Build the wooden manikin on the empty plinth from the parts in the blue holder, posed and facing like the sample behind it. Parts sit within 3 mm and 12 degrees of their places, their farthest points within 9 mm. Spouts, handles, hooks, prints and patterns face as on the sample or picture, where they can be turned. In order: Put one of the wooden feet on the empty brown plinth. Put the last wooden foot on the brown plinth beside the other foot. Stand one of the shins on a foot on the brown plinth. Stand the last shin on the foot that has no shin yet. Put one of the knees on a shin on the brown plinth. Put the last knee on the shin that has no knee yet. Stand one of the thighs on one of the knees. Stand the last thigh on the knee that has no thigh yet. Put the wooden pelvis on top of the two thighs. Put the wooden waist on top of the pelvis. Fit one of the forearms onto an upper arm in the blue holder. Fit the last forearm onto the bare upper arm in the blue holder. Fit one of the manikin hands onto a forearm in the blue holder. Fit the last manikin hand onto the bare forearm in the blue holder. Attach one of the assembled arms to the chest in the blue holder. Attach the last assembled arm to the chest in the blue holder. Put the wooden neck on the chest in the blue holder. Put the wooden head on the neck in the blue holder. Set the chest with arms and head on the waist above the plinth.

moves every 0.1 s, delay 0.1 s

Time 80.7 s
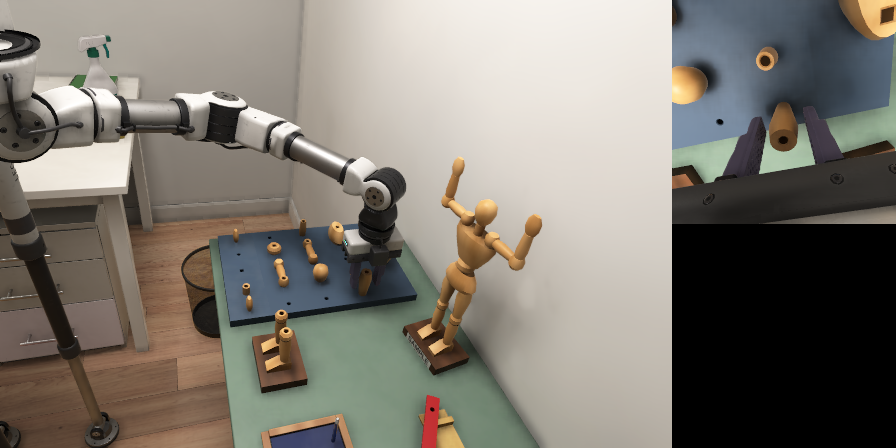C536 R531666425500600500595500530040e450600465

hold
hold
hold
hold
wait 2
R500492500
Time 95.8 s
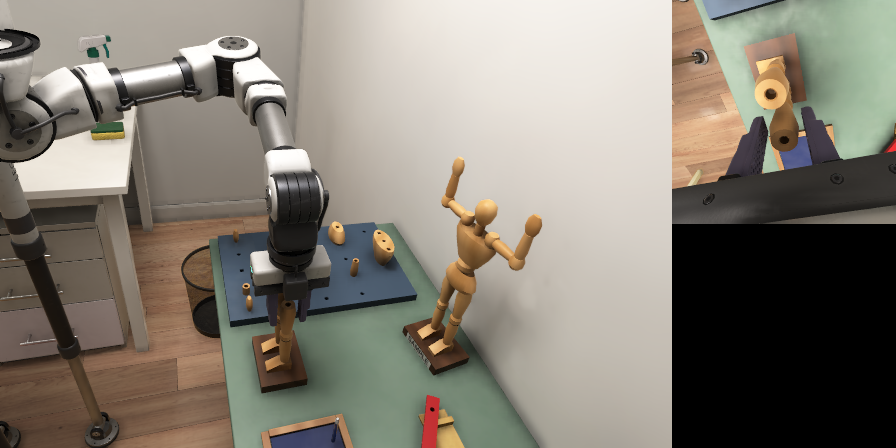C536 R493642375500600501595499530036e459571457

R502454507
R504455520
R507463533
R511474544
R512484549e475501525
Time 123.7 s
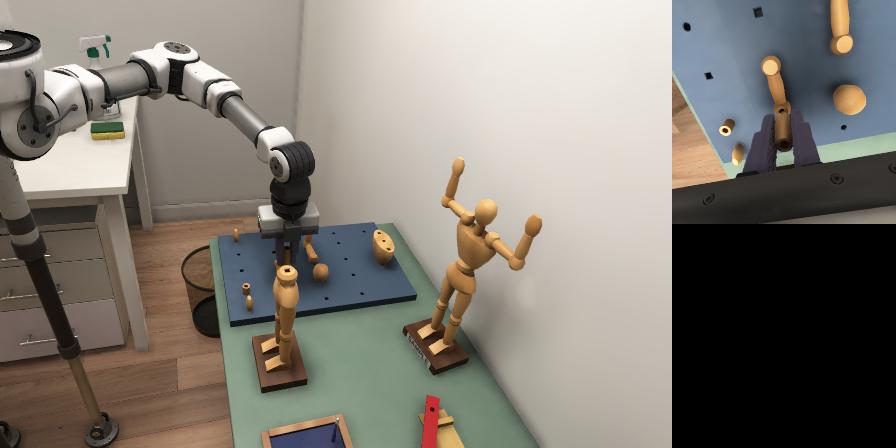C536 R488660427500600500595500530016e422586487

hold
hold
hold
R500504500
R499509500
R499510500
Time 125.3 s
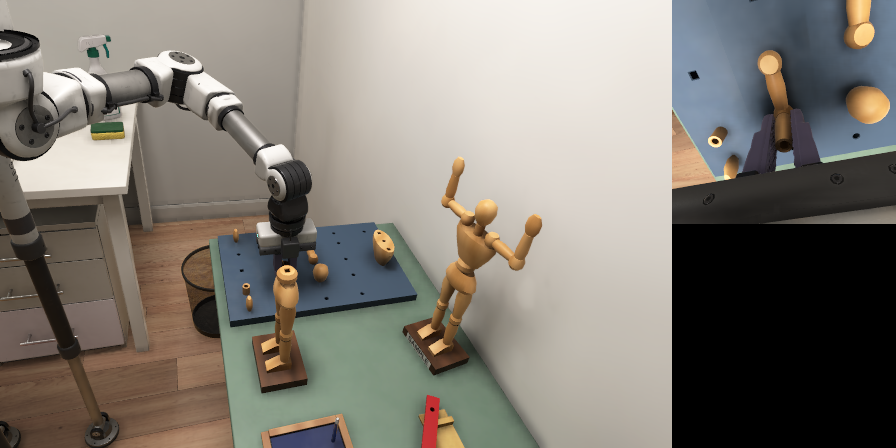C536 R488668426500600500595500530016e424590486

hold
hold
hold
hold
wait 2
R500491500e498499501
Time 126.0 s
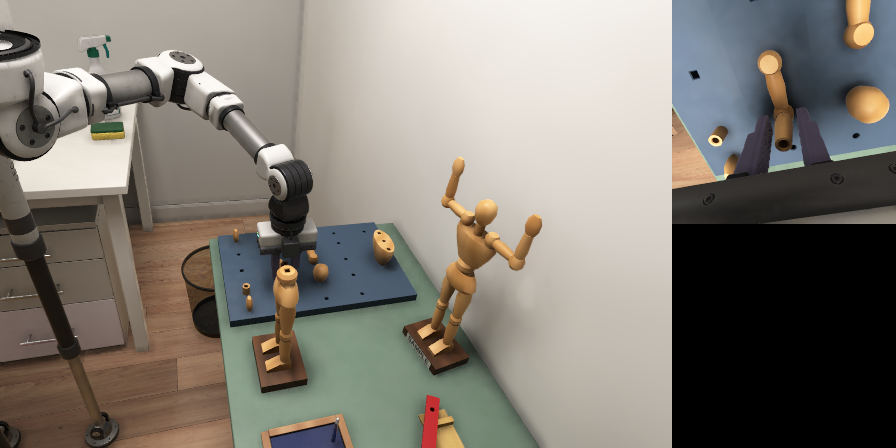C536 R488668426499600500595501530027e424590486

R500480500
R499468500
R498463498
R492469490
R485482481
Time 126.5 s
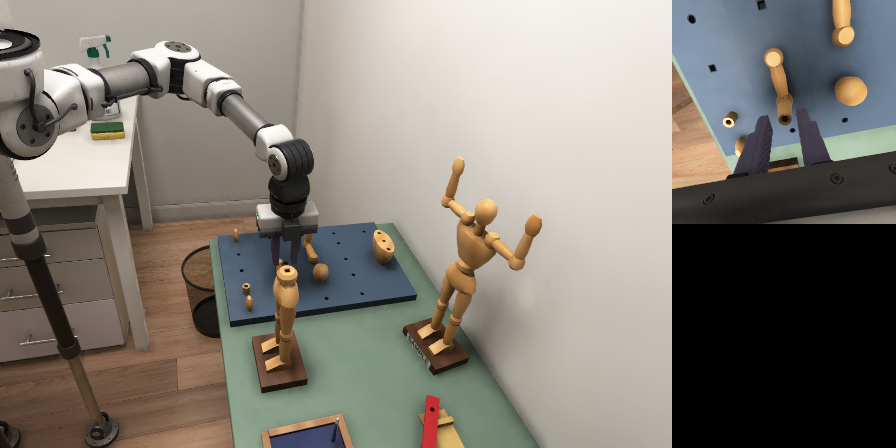C536 R488655426500600500595500530027e423584487

R479500472
R475514467
R475524468499500500500
R479529473
R487533483e508522494
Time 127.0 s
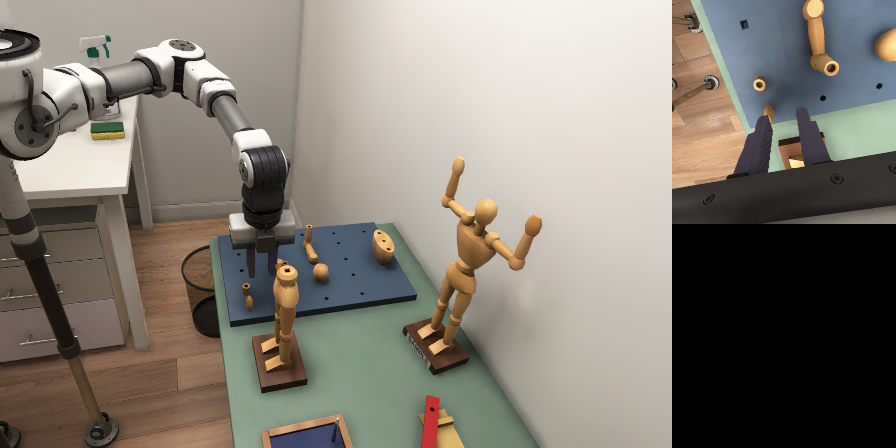C536 R476657412500600500595500530027e426585485

R495533493e504523495
R499528498e502516497
R500520500e501510498
R500510500
hold
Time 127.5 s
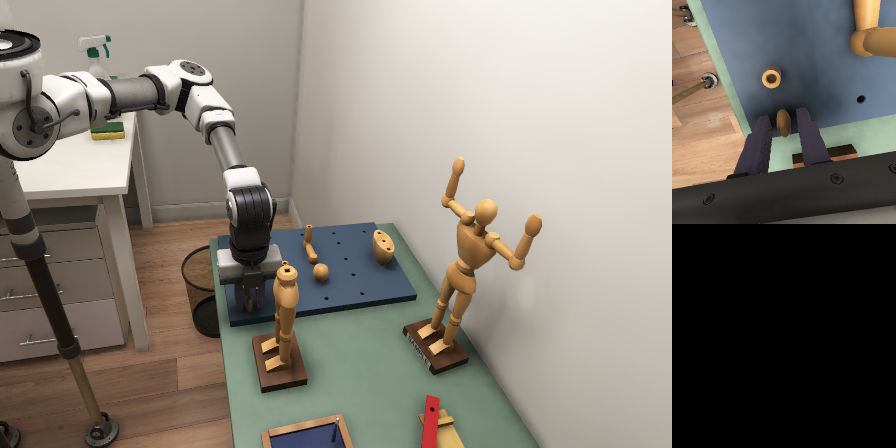C536 R473672407500600500595501530027e429594483

hold
R500500501500500500473
hold
R500500500
hold
hold
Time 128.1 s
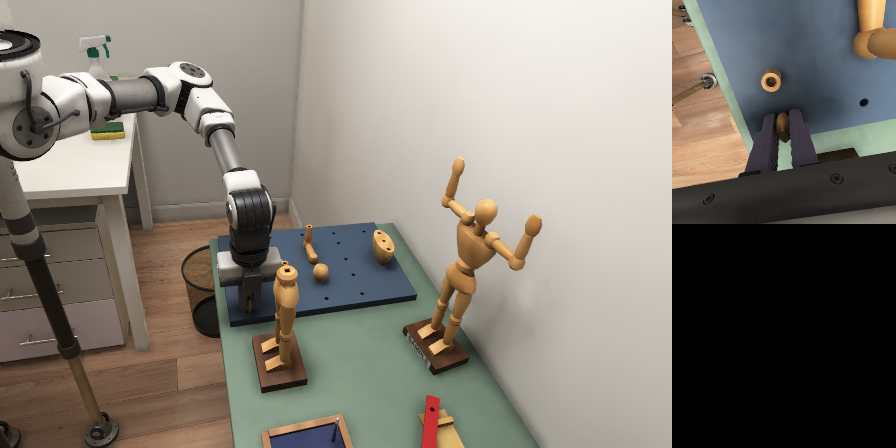C536 R473673407500600500595500530012e428594483

hold
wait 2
R500491500
R501480501
R503468504
R507459508
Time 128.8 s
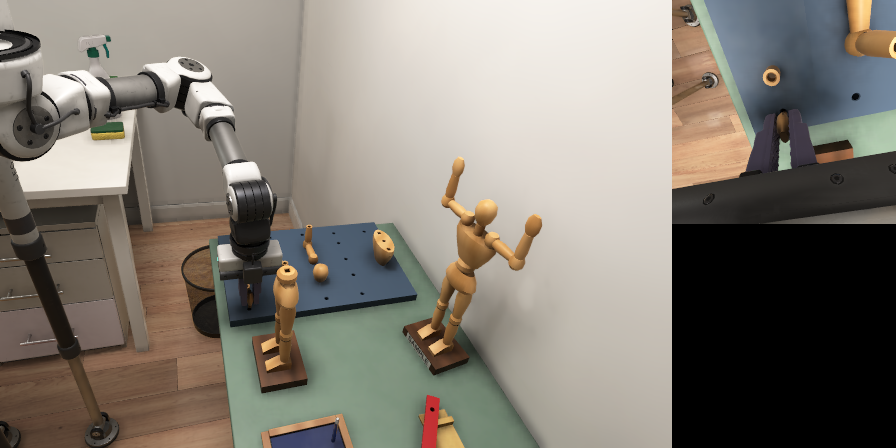C536 R473667407500600500595500530012e428592483

R514459518
R521465527e489482506
R526477533e489491506
R526489534
R520500526
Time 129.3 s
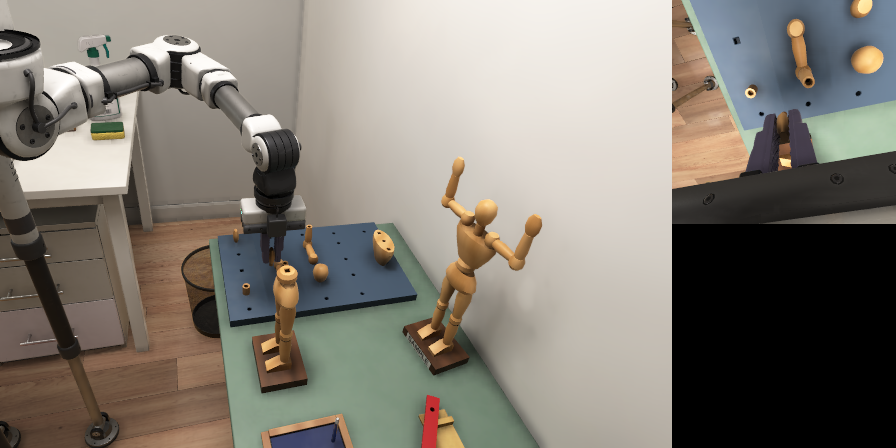C536 R483649420499600499595501530012e424582486

R512507516
R506506508
hold
hold
hold
hold
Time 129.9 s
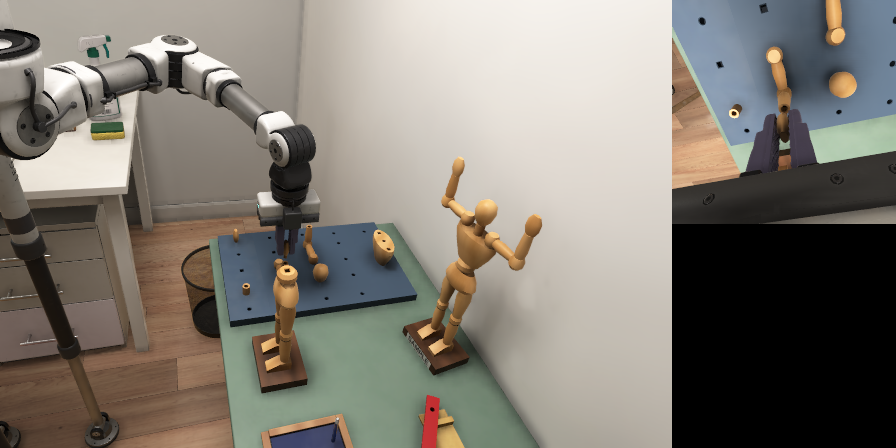C536 R488651426499600500595501530012e422582487

R500505500
R500509500501500500500
R500510500
R500510500
R500510500
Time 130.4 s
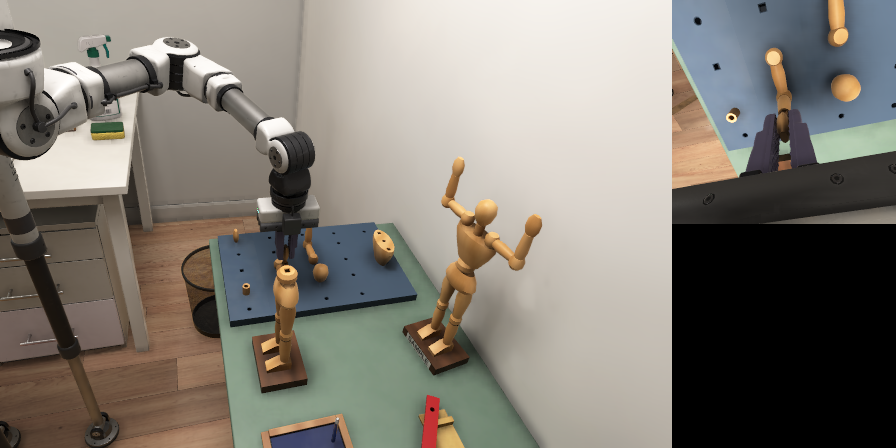C536 R488654426500600500595500530012e423583487

R500511500
R500512500
R500512500
hold
hold
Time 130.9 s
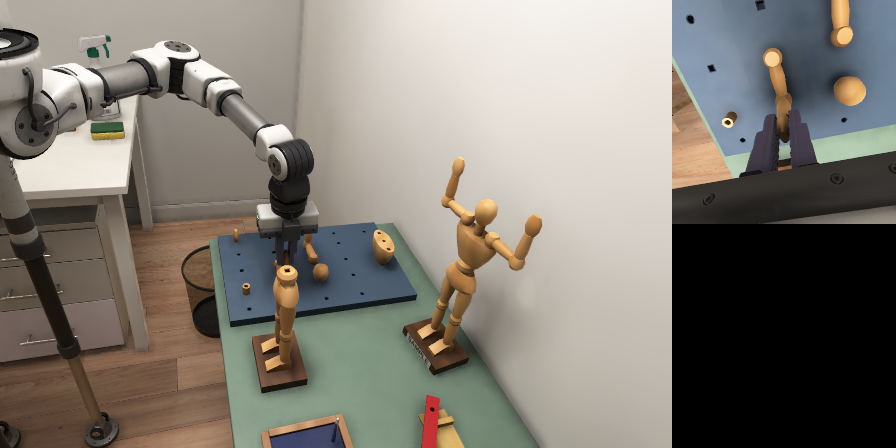C536 R488657426500600500595500530012e423585486

R500509500
hold
R500507500
R500504500
R500500500500500500510
R499499500
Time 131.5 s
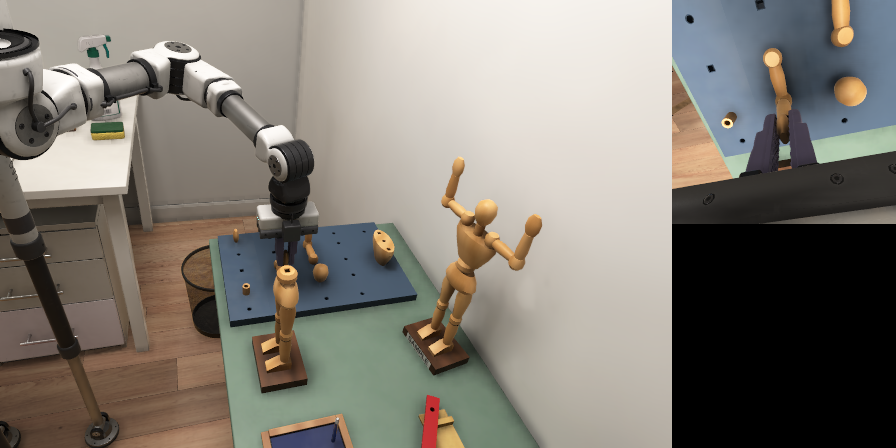C536 R488658426500600500595500530012e423585486

hold
R500499500
hold
hold
hold
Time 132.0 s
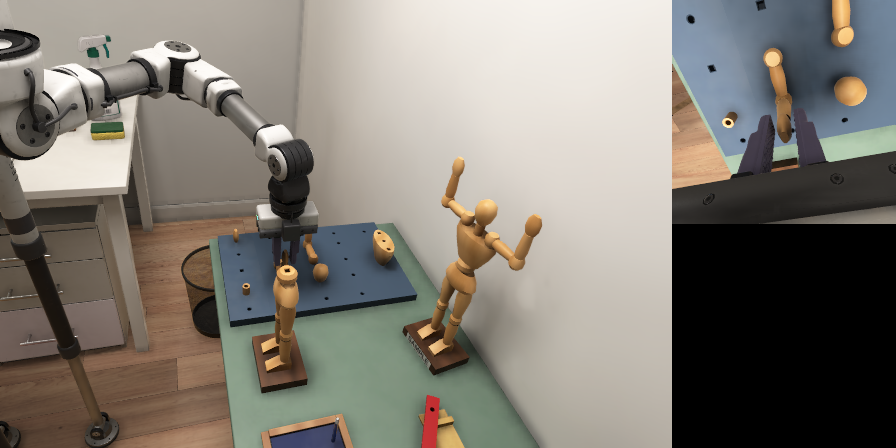C536 R488657426500600500595500530022e423585486

hold
R500491500500500500504
R500480501
R498467502
R495460505
R487466514
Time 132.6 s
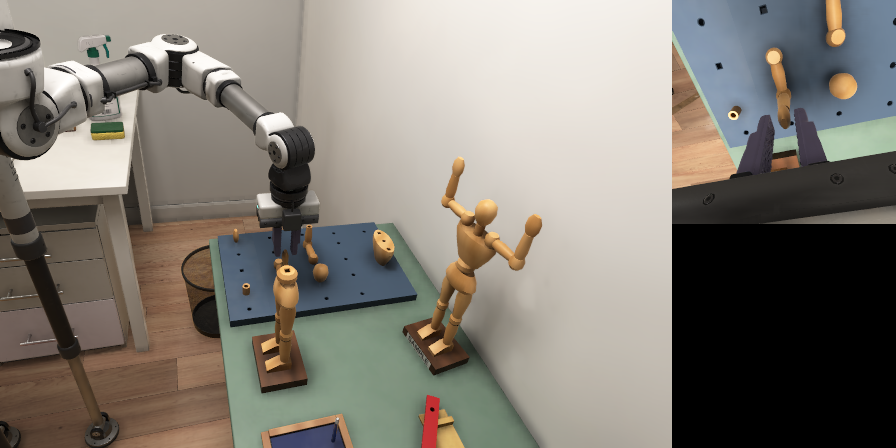C536 R488649426500600500595500530026e422580487

R479478523
R472494530e457500513
R468508534
R468518534
R469522532
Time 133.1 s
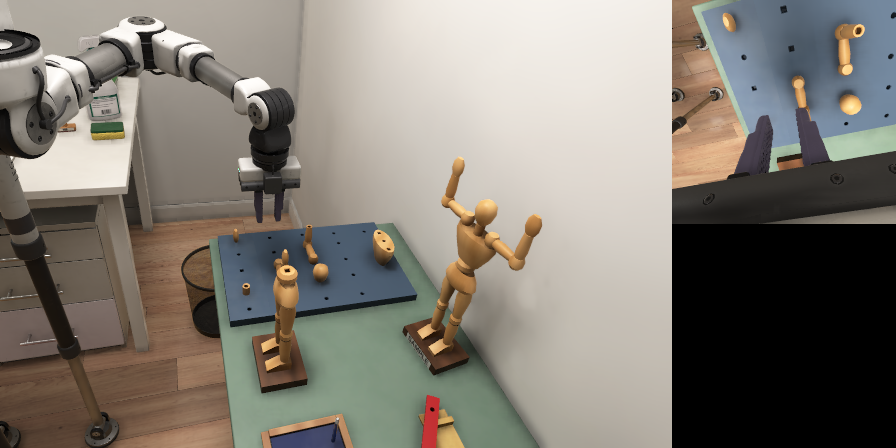C536 R476641439500600500595500530026e403576492

R470526530
R472530530
R475533527
R478535522
R486536514e485519497
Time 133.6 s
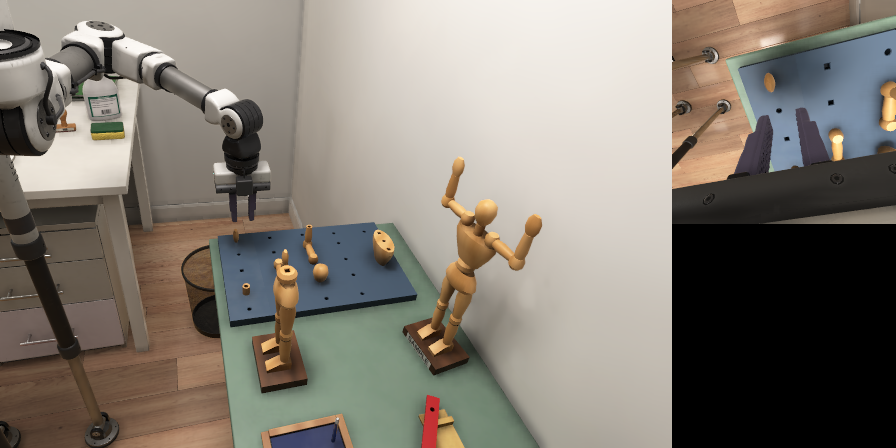C536 R460656456500600500595500530026e380582494

R494535506
R499528501
R500520500
R500510500
R500503500
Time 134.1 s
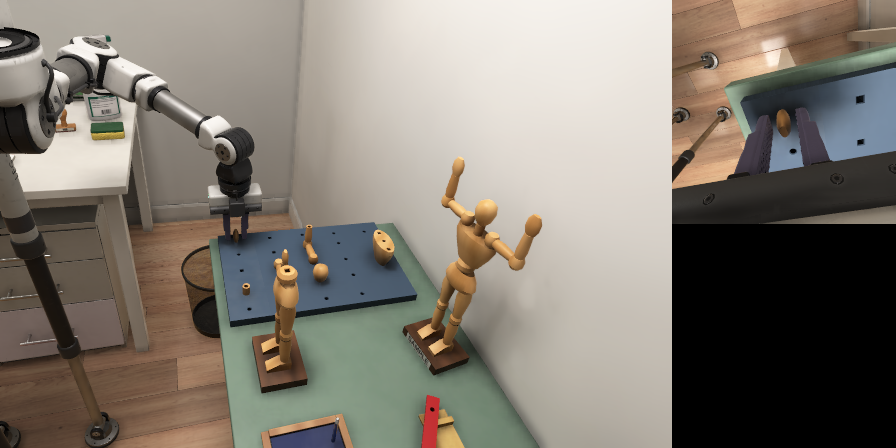C536 R457672459500600500595500530026e376590493

hold
hold
R500500500500500500474
hold
hold
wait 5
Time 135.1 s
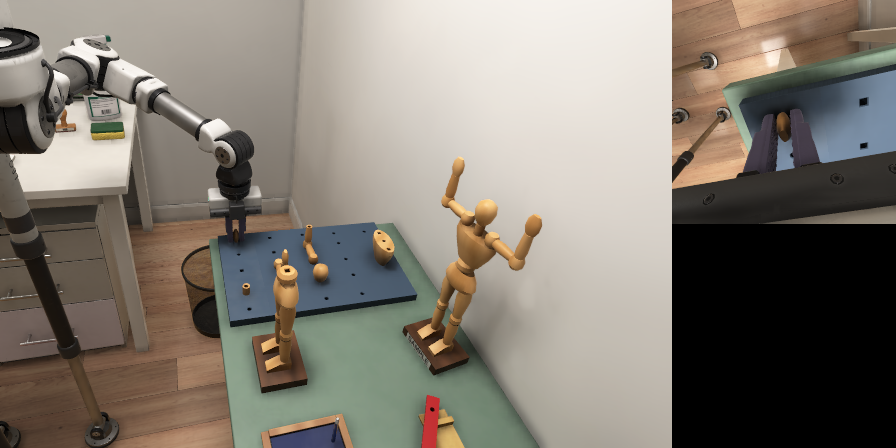C536 R457673459500600500595500530013e377591493

hold
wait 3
R500490500
R502479500
R509469500
R519464500e516487502
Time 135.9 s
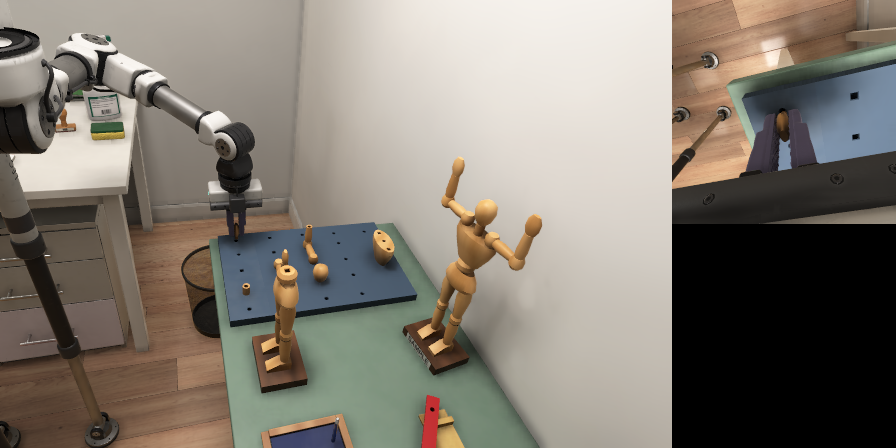C536 R457668459500600500595500530012e376588493

R532465500e530488502
R543470500e541488502
R550477500e548492500
R553484500
R553492500500500500500
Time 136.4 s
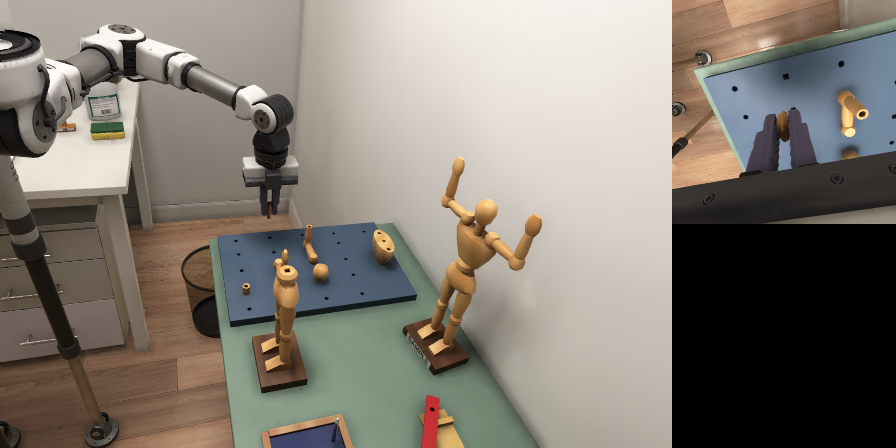C536 R478651459499600500595501530012e393582494

R550497501
R537503501
R523506500
R511505501
hold
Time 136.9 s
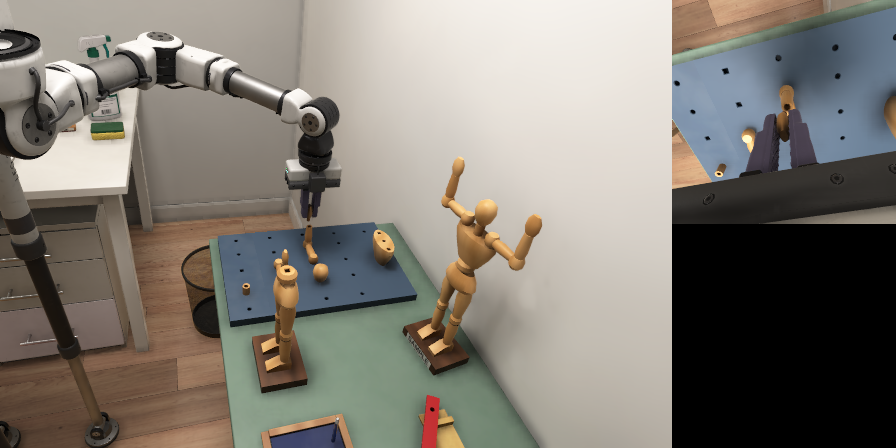C536 R498650459499600500595501530012e414582490

hold
hold
hold
R500505500
R500509500
R500511500
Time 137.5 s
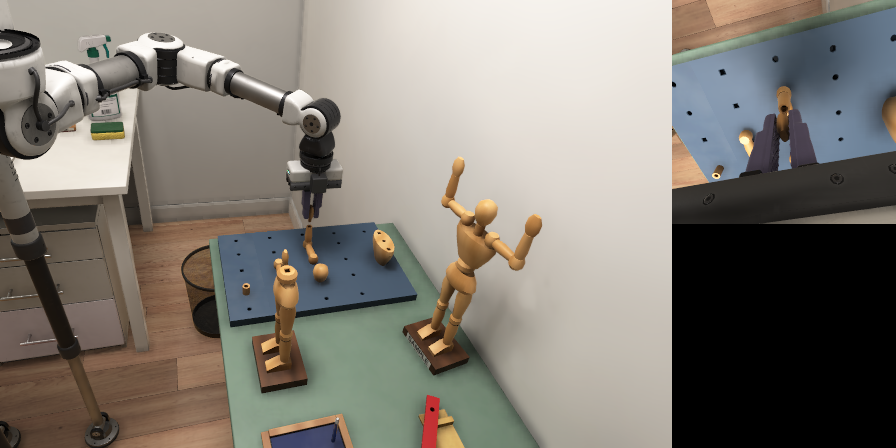C536 R499651459499600500595501530012e415583490

R500510500
R500510500
R500511499
R499512500
R499512500
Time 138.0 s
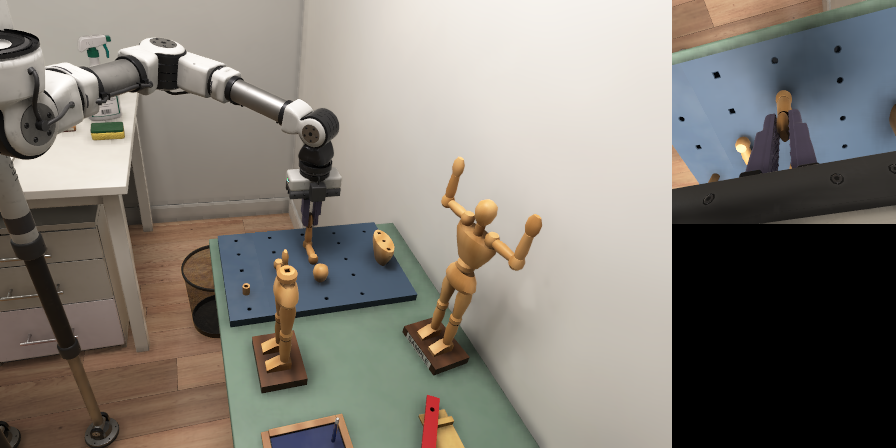C536 R499656459500600500595500530012e415585490

R499510500
hold
R500510500
hold
R500508500
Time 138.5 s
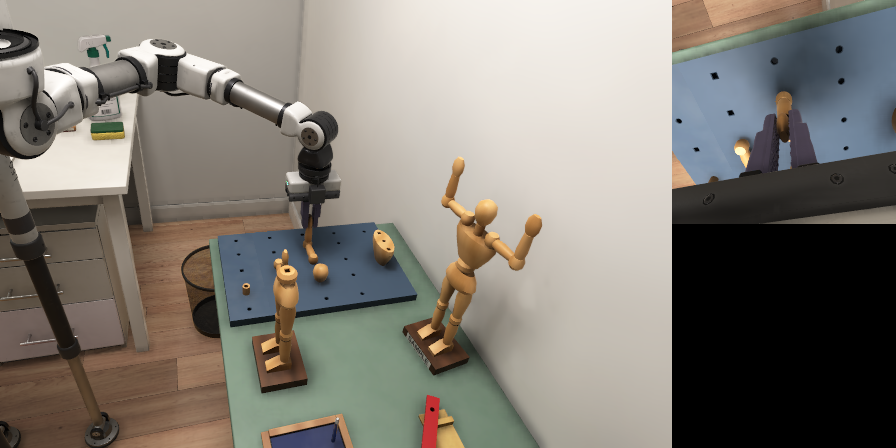C536 R499657459500600500595500530012e415586489

R499504500
R499501500499500500510
R500500500
hold
hold
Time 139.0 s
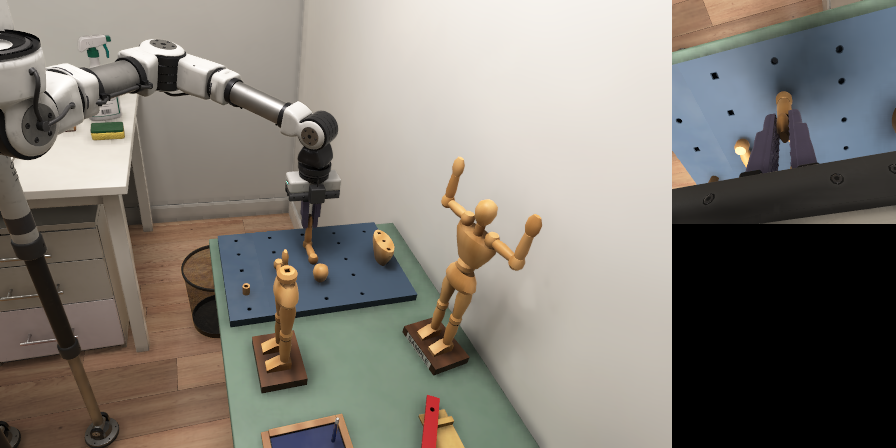C536 R499657459500600499595500530012e415586490

hold
hold
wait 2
R500489500500500500513
R500479500
R500470497
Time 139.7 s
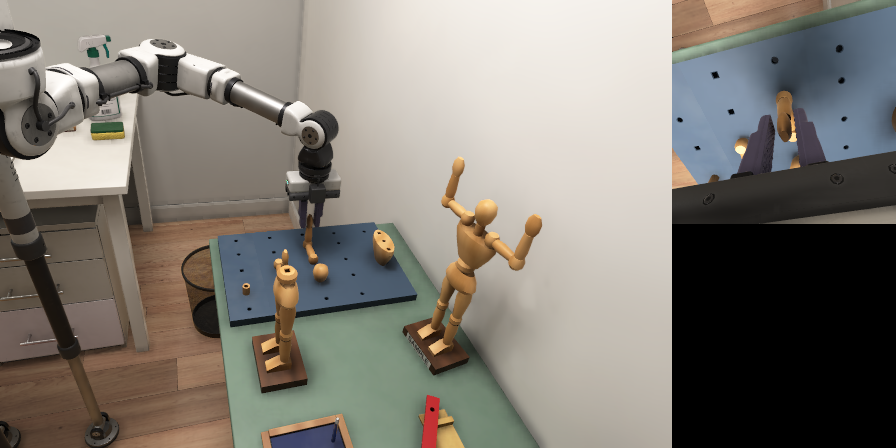C536 R499656459500600499595500530022e415585490

R502470493
R505487484
R508510476e516508495
R508531474
R507543478
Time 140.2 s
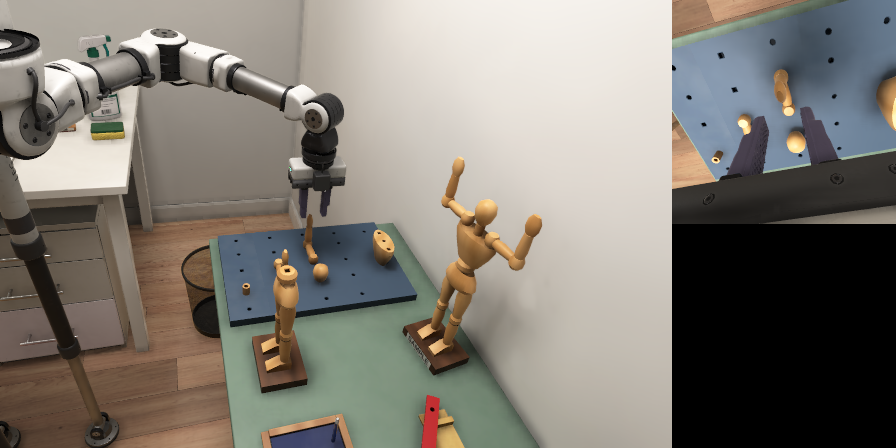C536 R501648453500600499595500530035e418581488

R505547485
R503544491
R501534496
R500523499
R500511500
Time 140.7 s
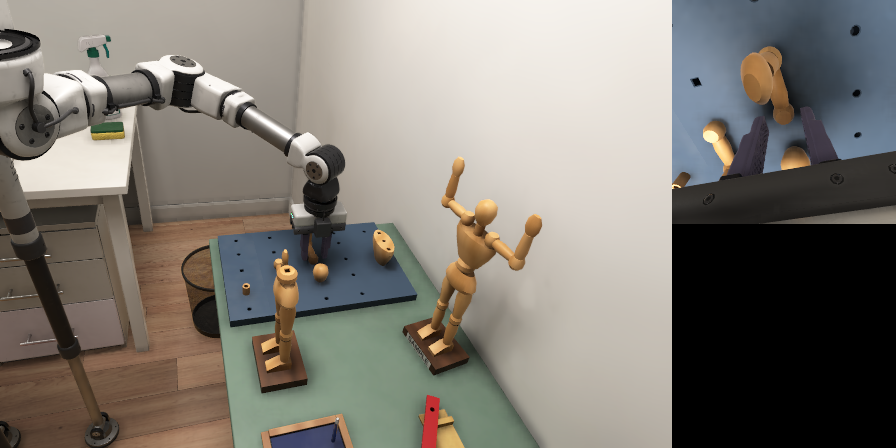C536 R503670445500600499595501530035e424592485

hold
hold
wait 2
R500500501500500500465
hold
hold
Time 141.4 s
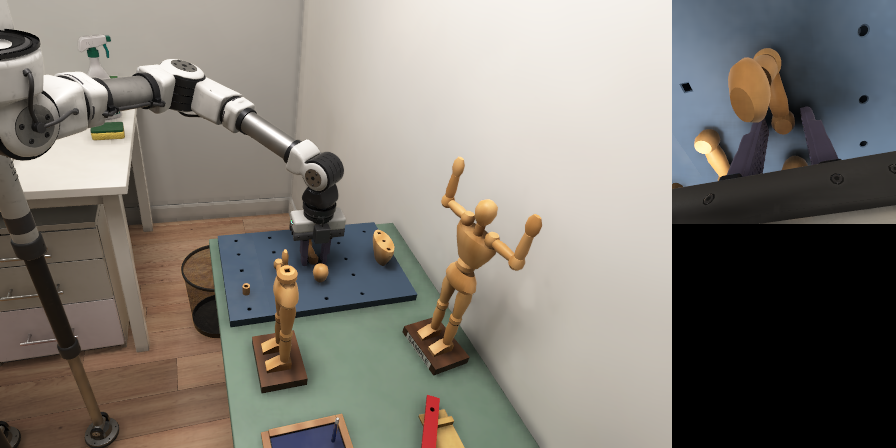C536 R503673445500600499595500530035e425594485

hold
hold
hold
hold
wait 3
R500490500
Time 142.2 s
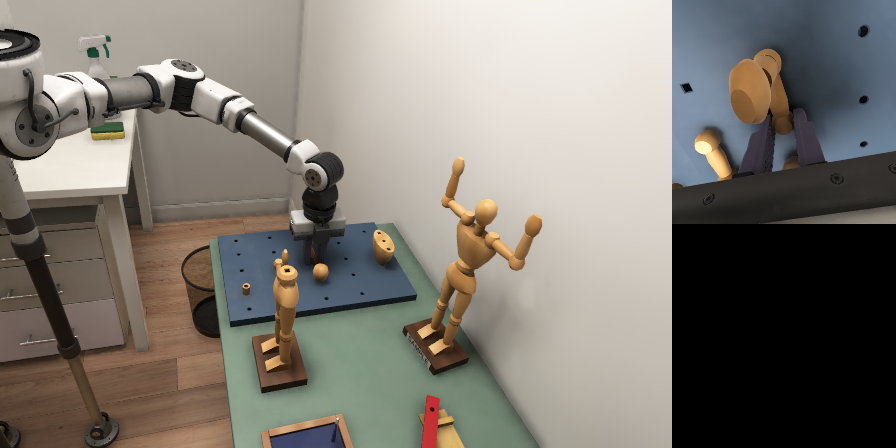C536 R503673446500600499595500530021e424594485

R501480500
R506469502e503488500
R514463506
R527464512
R538470516
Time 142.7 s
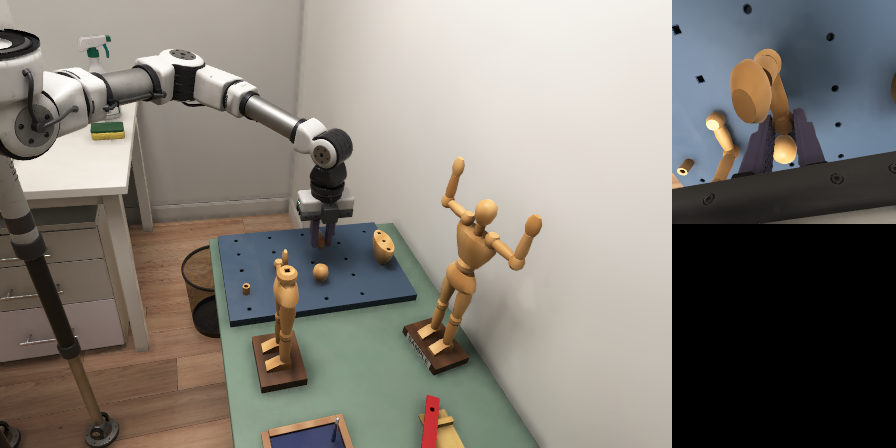C536 R507658447500600499595500530021e425588485

R545479518
R548487520501500500500
R548495520
R545501519
R534506514
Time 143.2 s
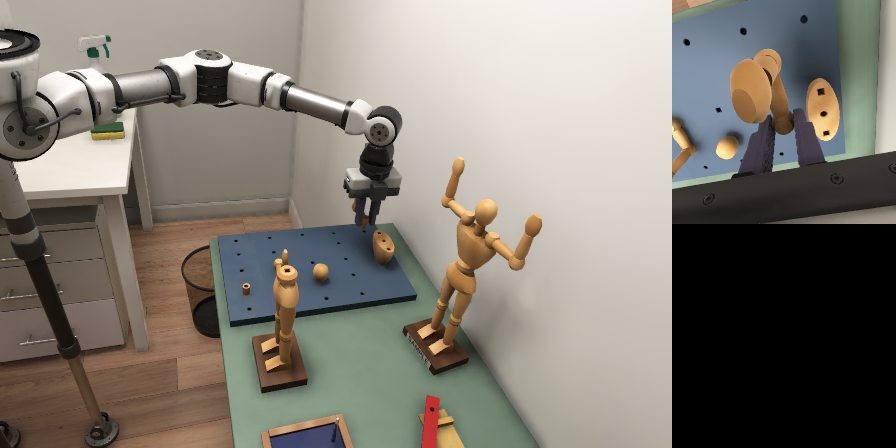C536 R532650457499600499595501530021e442584475

R522507510
R510505505
R503502502
hold
hold
R500505500
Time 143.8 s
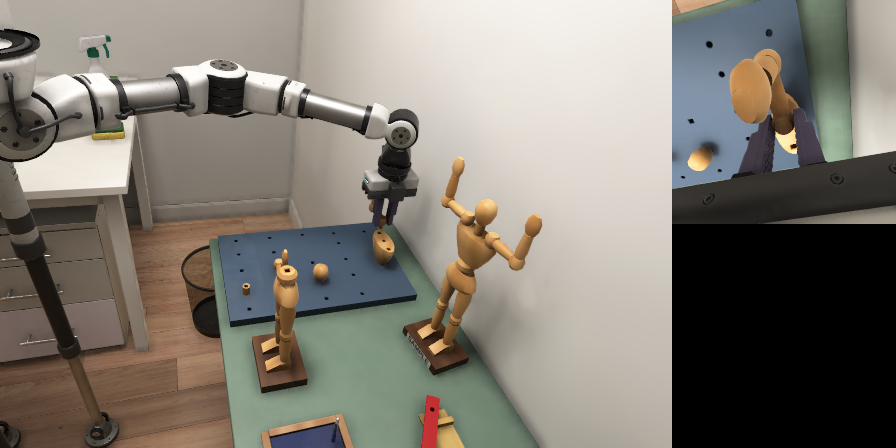C536 R540652461500600500595500530021e451586467

R500509500
R500510500
R500509500
R500510500
R500511500
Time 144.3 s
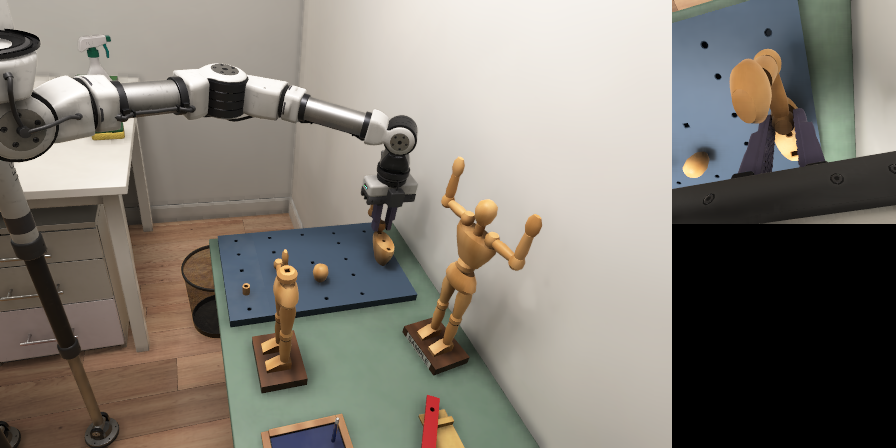C536 R540656461500600499595500530021e451588467

R500513500
R500514499
R499512499
hold
hold
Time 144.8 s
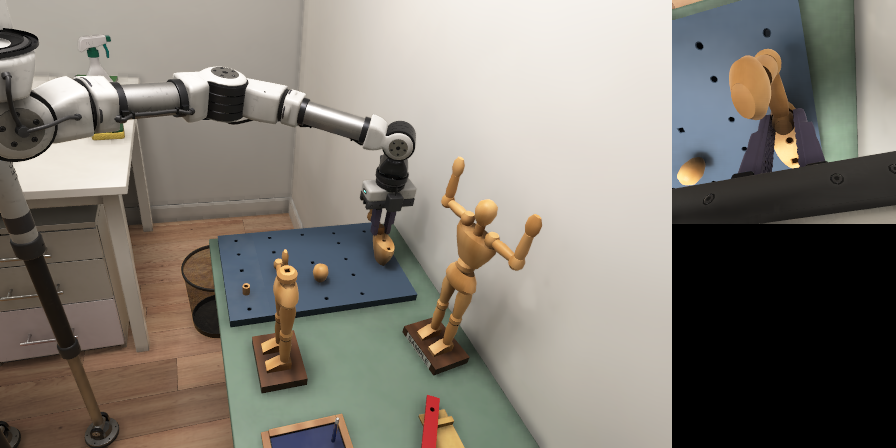C536 R540659461500600500595500530021e451589467

hold
R500504499
R500500499500500501510
R500499499
hold
hold
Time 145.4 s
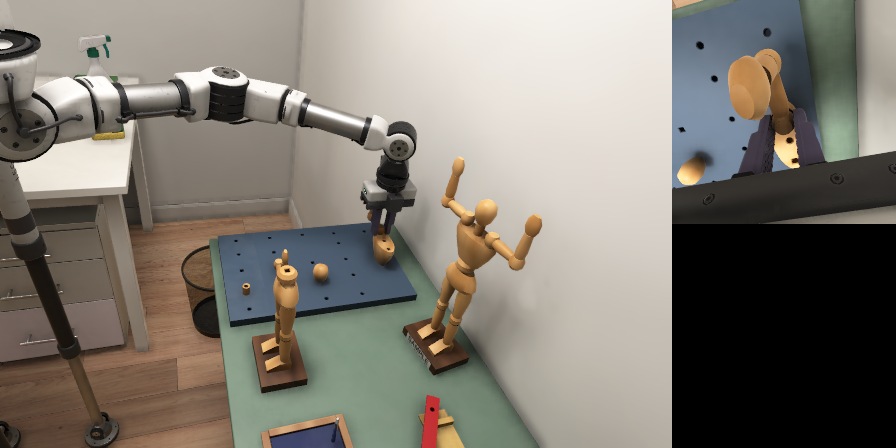C536 R540659461499600500595501530021e451589466

hold
hold
hold
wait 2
R500490500500500500504
R499480500
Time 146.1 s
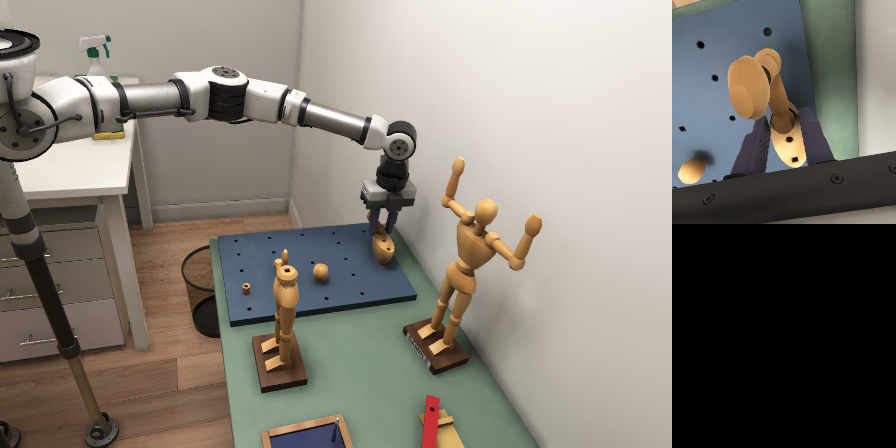C536 R540658461499600500595501530031e451589466

R492474498
R483474493
R470480488
R459488483
R452497482499500500500e462500528
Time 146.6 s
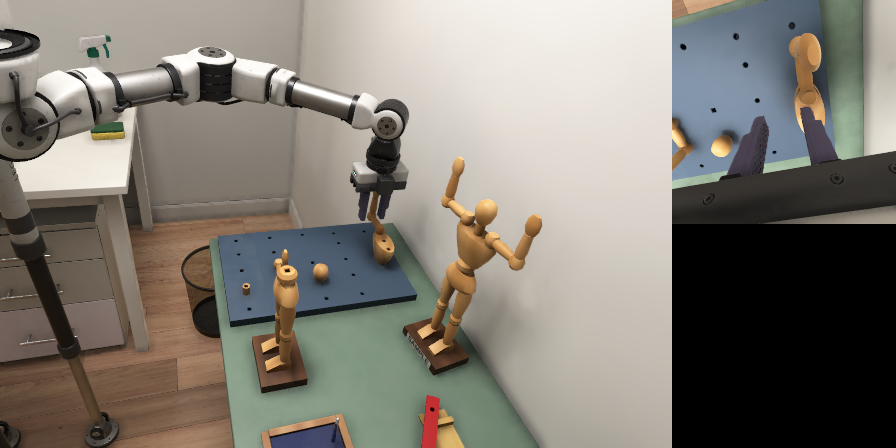C536 R530646457500600500595500530035e444582473

R451502481
R451508481
R452511481
R453515481
R455519481
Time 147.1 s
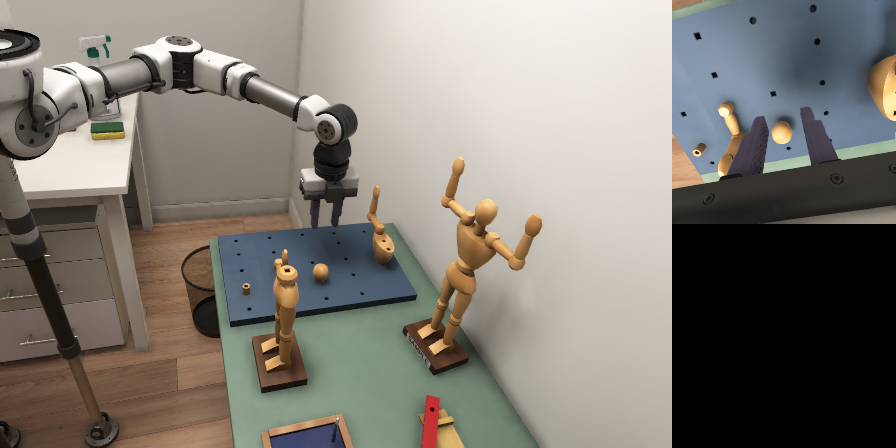C536 R504649447500600500596500530035e425582486

R457525483
R461530484
R472535489
R484538493
R493532497
